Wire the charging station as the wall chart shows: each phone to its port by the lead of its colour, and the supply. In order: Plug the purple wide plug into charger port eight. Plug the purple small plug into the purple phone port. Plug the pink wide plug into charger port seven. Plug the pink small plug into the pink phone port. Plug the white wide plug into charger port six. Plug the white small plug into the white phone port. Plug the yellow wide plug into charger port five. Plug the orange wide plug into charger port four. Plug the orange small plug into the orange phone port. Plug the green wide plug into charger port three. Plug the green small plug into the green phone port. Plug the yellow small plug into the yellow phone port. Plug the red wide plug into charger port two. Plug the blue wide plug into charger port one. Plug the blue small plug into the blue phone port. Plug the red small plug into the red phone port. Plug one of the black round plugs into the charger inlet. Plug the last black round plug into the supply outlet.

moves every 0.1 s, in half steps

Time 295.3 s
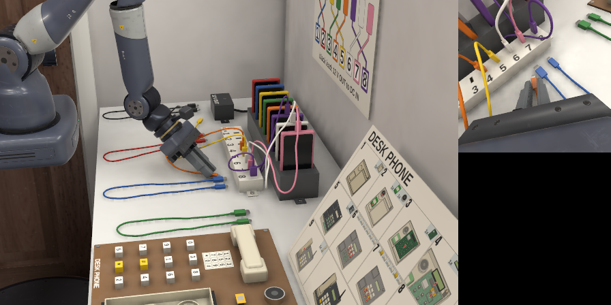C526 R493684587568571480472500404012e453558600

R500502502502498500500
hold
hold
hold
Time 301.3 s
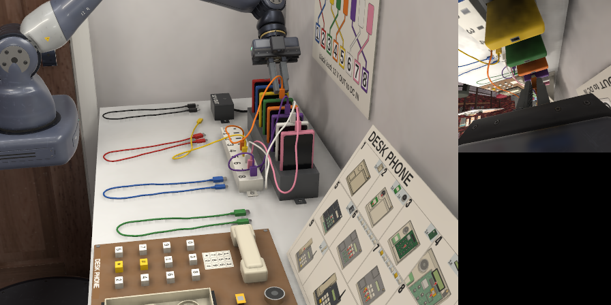C526 R534640605511571430599500516011e453562626

R501500488
R499502488
R500506490498500500500
R500506494
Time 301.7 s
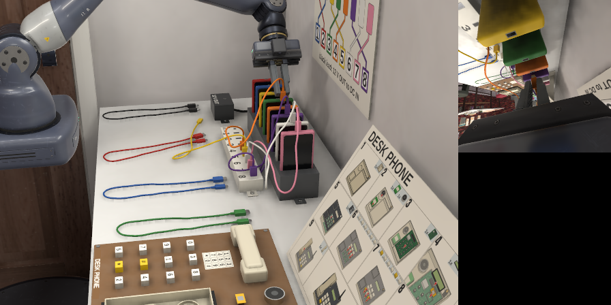C526 R535641603511570430599500516011e454563625

R500508498
R498508498
R498510498
R498510498
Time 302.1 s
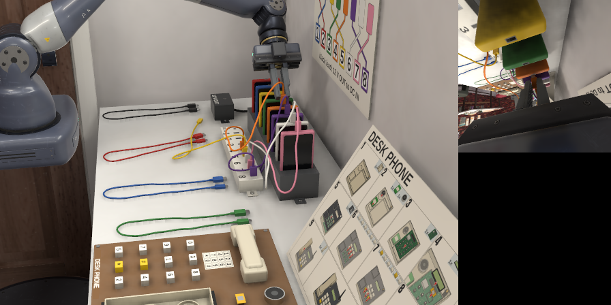C526 R535643603511570429599500516011e455564625

R498512500
R498516500
R498522498
R498526498
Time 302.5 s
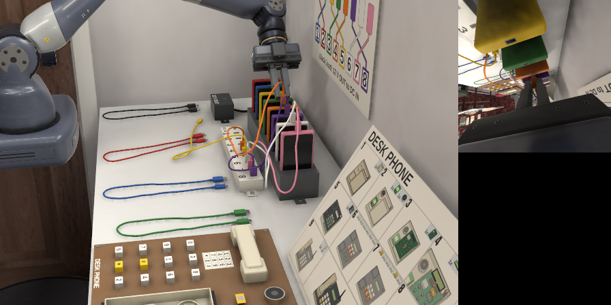C526 R535643603512569428599499516011e455565626

R500500498502500500500
R498500498504500502500
hold
hold
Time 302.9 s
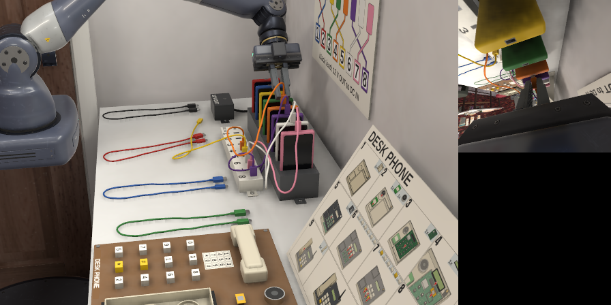C526 R535643603512570429599500516011e455564625

hold
hold
hold
hold
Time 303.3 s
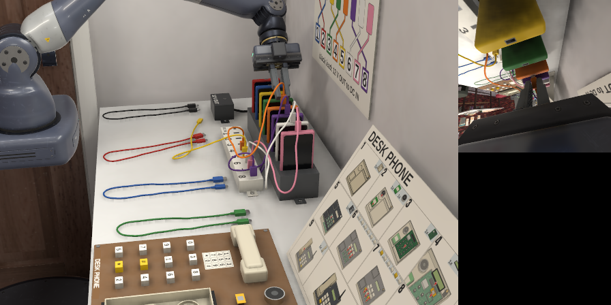C526 R535643603512570429599500516011e455564625

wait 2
R498496498502500500500
R498492498
hold
R498498498
